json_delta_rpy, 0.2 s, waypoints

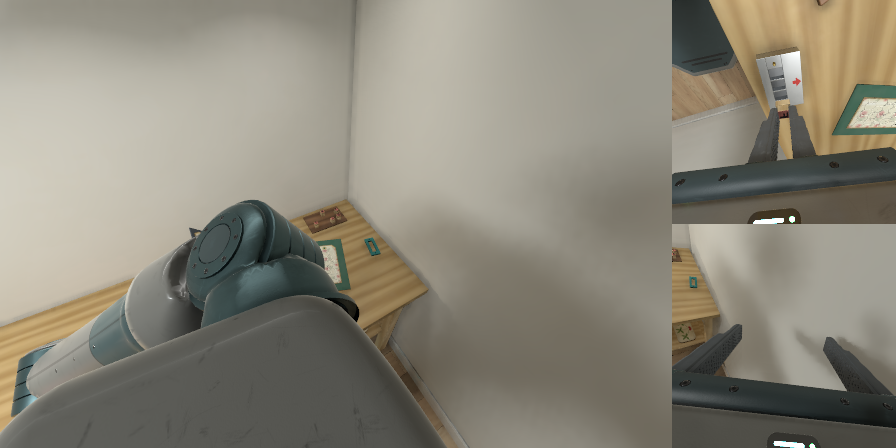R 529 -143 641, 60 57 -57, 79 -52 31, 128. L 145 362 87, 34 5 -94, 3 100 7, 16. Base. Head 66 46. Camera 85 73 849, 28 64 -72, 91 -41 0

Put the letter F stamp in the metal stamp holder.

{"right": {"position": {"x": -0.2, "y": -0.1, "z": 0.1}}, "left": {"position": {"x": 3.1, "y": -1.2, "z": -24.0}, "rotation": {"roll": 0.0, "pitch": 0.0, "yaw": 0.4}, "grip": 0.00}, "base": {"forward": -0.1, "left": -0.1, "turn_left": 0.0}, "head": {"pan": -0.1, "tilt": 0.0}}
